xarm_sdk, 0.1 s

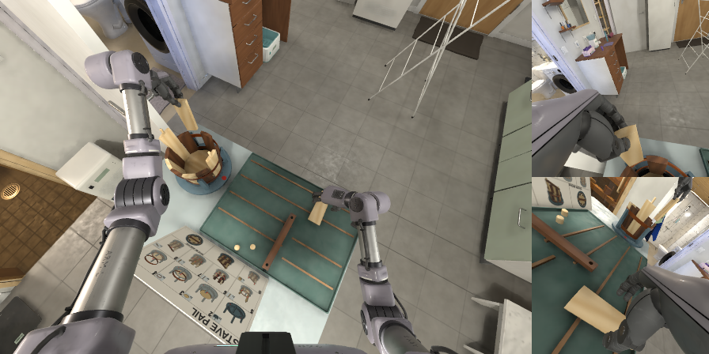R 397 -244 69, 1 0 -100, 48 88 0, 64, tips 15 7 125, 24 87 126, 5 86 126, -11 40 66, -27 38 59. L 709 309 327, -9 -31 -95, -99 -3 11, 10, tips 15 -34 124, 21 -58 125, 5 -59 125, -12 -43 56, -28 -40 50. Base. Head 0 69. Camera 216 0 856, 36 0 -93, 0 -100 0
right.set_servo_cartesian([396.6, -244.2, 69.0, 179.9, 0.3, 151.3])
right.set_gripper_position(567)
right.move_thumb(14.8, 7.4, 124.6)
right.move_index(24.1, 86.5, 125.6)
right.move_middle(5.0, 86.3, 125.6)
right.move_ring(-11.3, 39.9, 66.0)
right.move_little(-27.1, 37.7, 59.2)
left.set_servo_cartesian([709.5, 308.9, 327.2, 173.4, -17.9, -86.0])
left.set_gripper_position(85)
left.move_thumb(14.6, -34.0, 123.9)
left.move_index(21.5, -58.5, 125.2)
left.move_middle(5.0, -58.7, 124.6)
left.move_ring(-11.8, -42.8, 55.5)
left.move_little(-27.7, -40.1, 50.5)
base.move(0.0, 0.0, 0.0)
head.move(0.1, 68.8)

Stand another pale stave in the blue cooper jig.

right.set_servo_cartesian([397.0, -243.8, 69.4, 179.9, 0.2, 151.3])
right.set_gripper_position(552)
right.move_thumb(14.8, 7.7, 124.6)
right.move_index(24.1, 85.5, 125.6)
right.move_middle(5.0, 84.3, 125.6)
right.move_ring(-11.4, 39.9, 66.1)
right.move_little(-27.4, 38.0, 59.5)
left.set_servo_cartesian([709.5, 307.9, 323.1, 173.4, -17.8, -86.0])
left.set_gripper_position(0)
left.move_thumb(15.7, -48.2, 118.9)
left.move_index(20.5, -50.1, 122.2)
left.move_middle(5.0, -51.5, 121.7)
left.move_ring(-11.5, -42.0, 56.1)
left.move_little(-27.3, -39.4, 51.2)
